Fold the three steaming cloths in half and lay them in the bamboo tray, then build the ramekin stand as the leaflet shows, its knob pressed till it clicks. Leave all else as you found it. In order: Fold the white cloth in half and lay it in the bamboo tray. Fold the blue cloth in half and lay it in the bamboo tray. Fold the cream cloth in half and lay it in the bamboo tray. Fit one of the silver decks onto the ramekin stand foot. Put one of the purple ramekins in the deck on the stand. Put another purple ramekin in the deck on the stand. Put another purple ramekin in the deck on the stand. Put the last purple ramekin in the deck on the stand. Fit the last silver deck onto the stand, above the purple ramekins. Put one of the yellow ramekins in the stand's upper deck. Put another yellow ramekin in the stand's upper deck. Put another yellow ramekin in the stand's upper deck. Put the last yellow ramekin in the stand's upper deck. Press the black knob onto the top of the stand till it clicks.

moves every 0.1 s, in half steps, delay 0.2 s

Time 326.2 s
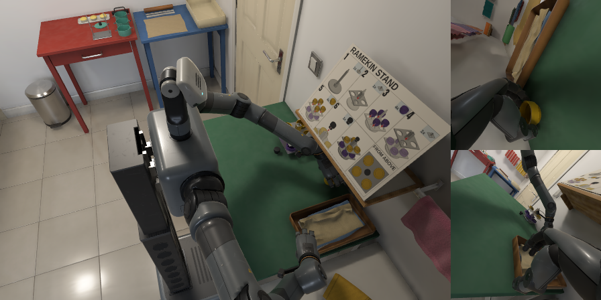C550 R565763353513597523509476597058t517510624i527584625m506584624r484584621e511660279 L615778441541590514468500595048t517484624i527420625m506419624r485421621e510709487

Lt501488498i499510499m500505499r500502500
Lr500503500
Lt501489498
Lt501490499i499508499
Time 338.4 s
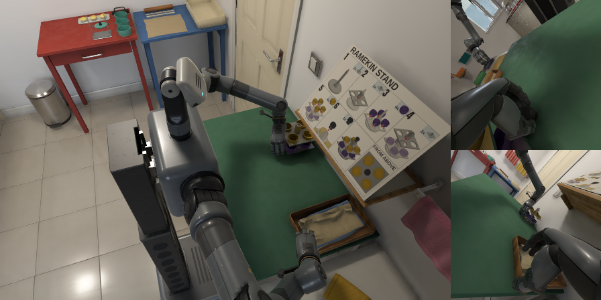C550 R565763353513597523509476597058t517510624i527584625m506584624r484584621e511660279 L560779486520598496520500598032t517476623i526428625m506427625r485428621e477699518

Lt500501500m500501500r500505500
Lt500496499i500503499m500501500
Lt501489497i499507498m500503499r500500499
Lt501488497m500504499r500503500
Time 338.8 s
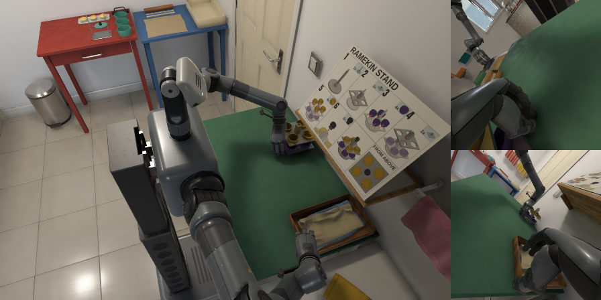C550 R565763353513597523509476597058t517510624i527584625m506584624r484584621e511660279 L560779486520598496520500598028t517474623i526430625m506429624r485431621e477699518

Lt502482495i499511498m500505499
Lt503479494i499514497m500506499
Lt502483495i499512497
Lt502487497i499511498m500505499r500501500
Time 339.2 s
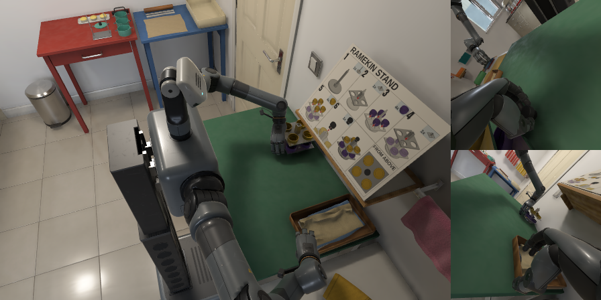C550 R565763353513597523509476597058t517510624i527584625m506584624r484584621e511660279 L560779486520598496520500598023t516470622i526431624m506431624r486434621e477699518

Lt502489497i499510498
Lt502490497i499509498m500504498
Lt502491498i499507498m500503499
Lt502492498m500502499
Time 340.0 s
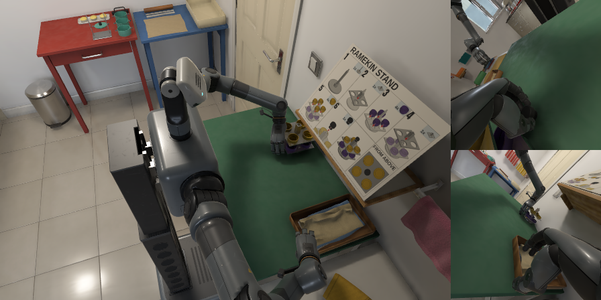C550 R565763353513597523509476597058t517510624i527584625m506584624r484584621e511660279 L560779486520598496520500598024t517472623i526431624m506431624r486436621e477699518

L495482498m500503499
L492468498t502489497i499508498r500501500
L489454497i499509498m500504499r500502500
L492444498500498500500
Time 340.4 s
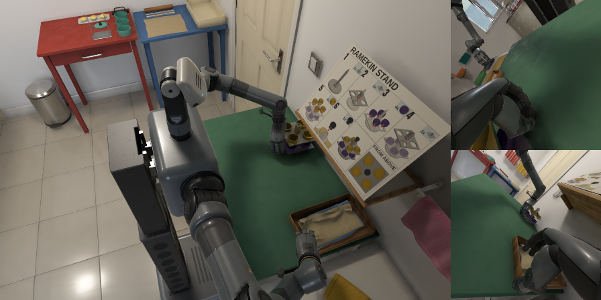C550 R565763353513597523509476597058t517510624i527584625m506584624r484584621e511660279 L559776486521598496520500598024t517471623i526431625m506431624r486436621e476698519

L495440498500496500500t501491498i499508499
L497440499500494500500i499507499
L500442500498494501500m500503499e490466510
L502444499498492501500t501492498
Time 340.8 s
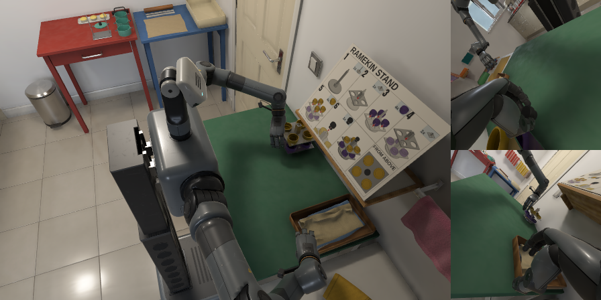C550 R565763353513597523509476597058t517510624i527584625m506584624r484584621e511660279 L558764486521598497518500598024t517472623i525432625m506432624r486437621e472692521

L505444502500488500500t502493499i500506499m500502500
L509448504501482502500t502494499i500505499
L513450507500478500500
L516452509500476500500t501495499i500504499m500501500
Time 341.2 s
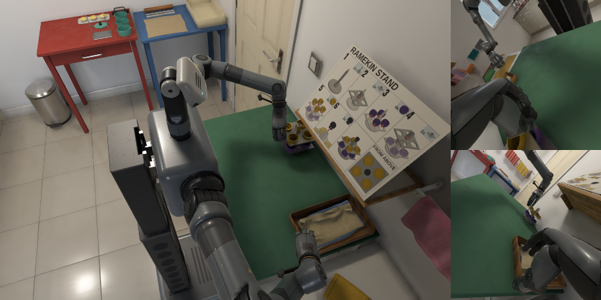C550 R565763353513597523509476597058t517510624i527584625m506584624r484584621e511660279 L559752486521598498510500599024t517472623i525432625m506432624r486438621e470686523

L519454510500474500500t500496499i500503499
L521458509500474500500t500497499
L524464510500474500500
L530472514500474500500
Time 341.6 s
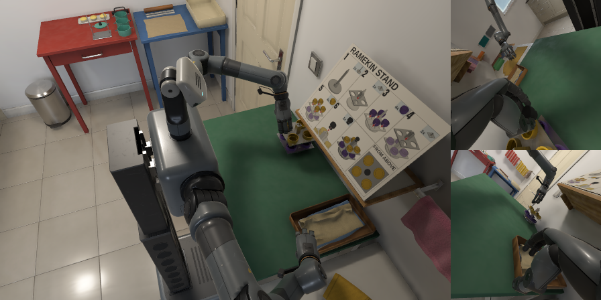C550 R565763353513597523509476597058t517510624i527584625m506584624r484584621e511660279 L562742488521598502491500600025t517473623i525431625m506432625r486438621e468681524

L534480518500476500500t501494499i500504499
L538488521499476498500t501493499m500501499
L542494523499474498500i500505499m500502499e517496498
L544498524500474500500
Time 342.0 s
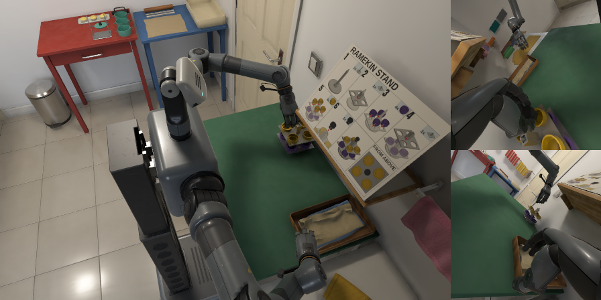C550 R565763353513597523509476597058t517510624i527584625m506584624r484584621e511660279 L569736491520598506473500596025t517473623i525432625m506432625r486438621e468679524

L543498522500474500500t501493498
L540500520502476499500t501492498
L535500520502480499500i500506499
L524506512502488499500t501491498
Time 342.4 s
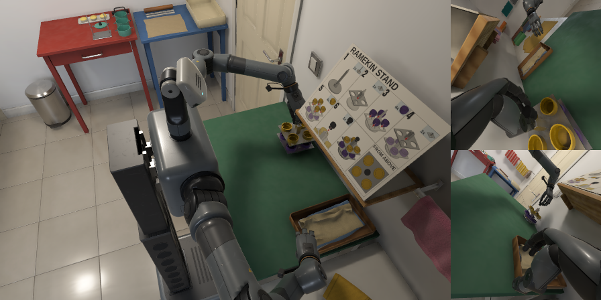C550 R565763353513597523509476597058t517510624i527584625m506584624r484584621e511660280 L578736496518598509454500589024t517472623i525432625m506432624r486438621e473679523

L512510505t500493499
L503508501t500494499i500505499
L501504502
Lt501495499i500504499m500501500
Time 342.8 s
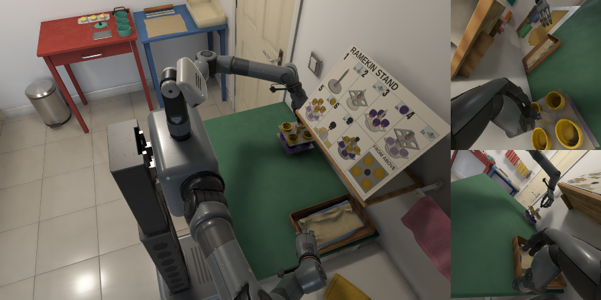C550 R565763353513597523509476597058t517510624i527584625m506584624r484584621e511660280 L583737499517598511448500585024t517472623i525432625m506432624r486438621e476681522

Lt501496499i500503499
hold
Lt501497499
Lt501495499
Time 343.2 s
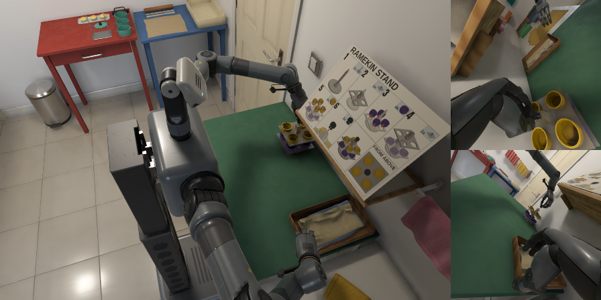C550 R565763353513597523509476597058t517510624i527584625m506584624r484584621e511660280 L583737499518598511448500585025t517473624i525432625m506432625r486438621e476681522

L500500500498498501500t501494499i500504499
L500502500496498500500t501492498i500505499m500502499
L500504500496500500500
L501506502494500501500
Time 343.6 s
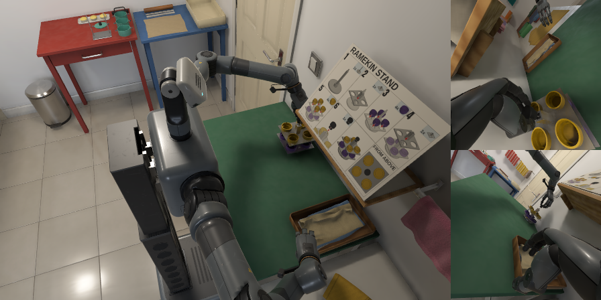C550 R565763353513597523509476597058t517510624i527584625m506584624r484584621e511660280 L583737499517598510447500585025t517473623i525432625m506432625r486438621e476681522

L503508501
L500508500i500506499
L500508500
L500508500t501492499
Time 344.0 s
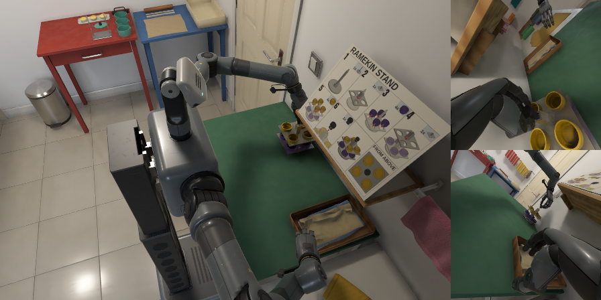C550 R565763353513597523509476597058t517510624i527584625m506584624r484584621e511660280 L583739499517598507447503585024t517472623i525431625m506432624r486438621e477682522

hold
L500502500
Lt501493499i500505499
Lt501495499i500504499
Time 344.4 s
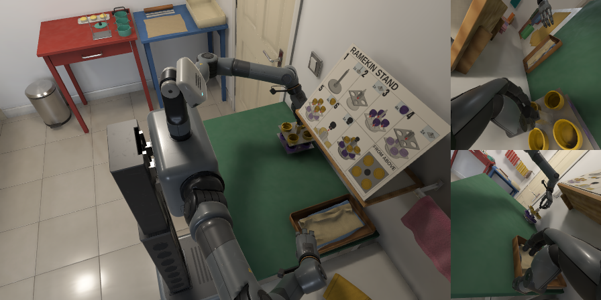C550 R565763353513597523509476597058t517510624i527584625m506584624r484584621e511660280 L583740499517598507447503585024t517472624i525432625m506432624r486438621e477683522

L499500498t501496499i500503499m500501500
Lt501497499
hold
L500500500
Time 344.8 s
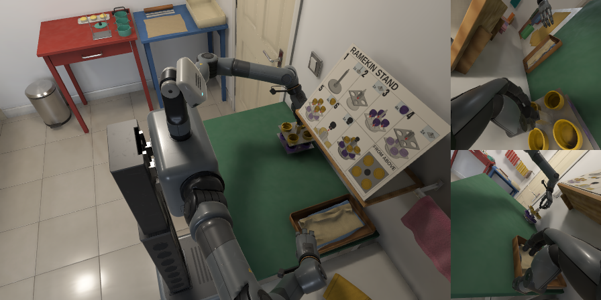C550 R565763353513597523509476597058t517510624i527584625m506584624r484584621e511660280 L583740499517598507447503585025t517473624i525432625m506432624r486438621e477683522

L500502500t500495499
L500504500t501494499i500504500
L498504501t501493498
L498504501m500502499
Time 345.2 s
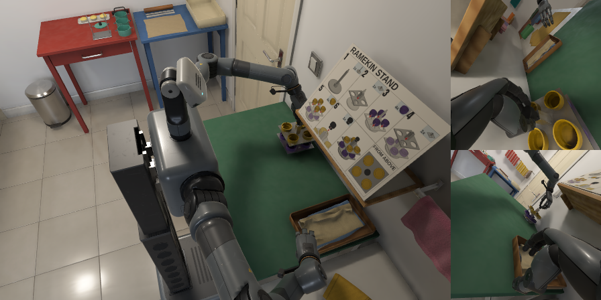C550 R565763353513597523509476597058t517510624i527584625m506584624r484584621e511660280 L583741499517598507447503585025t517473624i525432624m506432624r486438621e477683522

L500506500t501495499
L500506500
L500506500i500504499
L500508500
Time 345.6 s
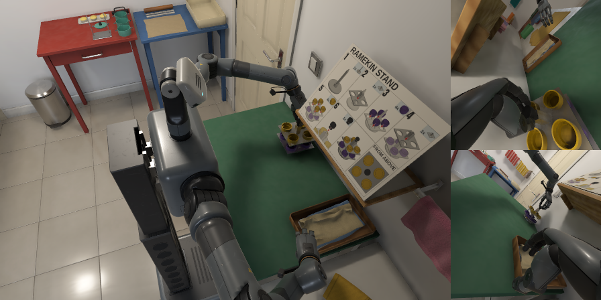C550 R565763353513597523509476597058t517510624i527584625m506584624r484584621e511660280 L583742499517598507447503585024t517472623i525431625m506432624r486438621e477684522

L498508501t500494499i500504499
L498508501t501493499i500505499
L498510501t501492498
Lm500502500
hold
Li500506499
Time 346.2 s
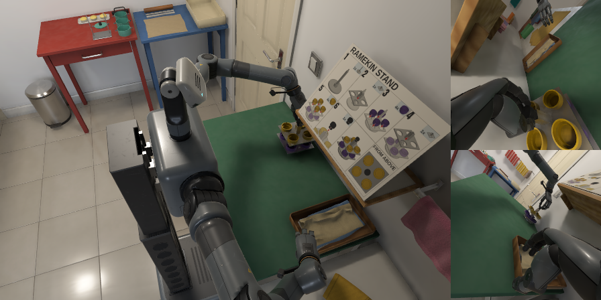C550 R564763353513597523509476597058t517510624i527584625m506584624r484584621e511660280 L583742499518598507447503585024t517472623i525432625m506432624r486438621e477684522

Lt501491498
Lt501490498i500507498m500503499
hold
L498510501t502488497i499508498
L498512501t503482495i499511497m500505499
L498514501t503478493i499513496m500506498
Lt504474491i499515496m500507498
L498516501t504473490i499516495m500508497
Lt504472490i499517495
L500516500t504473490
hold
Lt504474491i499516495m500508498
L500518500499502503500
Lt504476492i499515496m500507498
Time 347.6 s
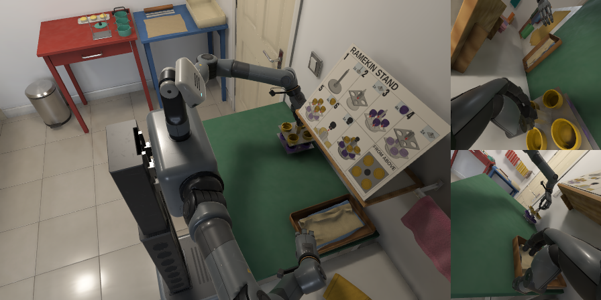C550 R564762353513597523509476597058t517510624i527584625m506584624r484584621e511660280 L583742499518598507447503585022t516471623i525432624m506432624r486438621e477684522

hold
Lt504477493i499514496
L500516500t504478493
L500514500
L500512500
L500508500
L500506500
L500502500
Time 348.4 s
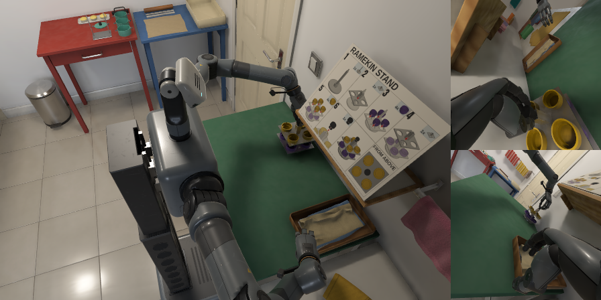C550 R564762353513597523509476597058t517510624i527584625m506584624r484584621e511660280 L583742499517598507448503585022t516471623i525432624m506432624r486438621e477684522

L500498500
L500496500
L499494498t504481494i499512497m500506498
Lt503485496i499510498m500505499
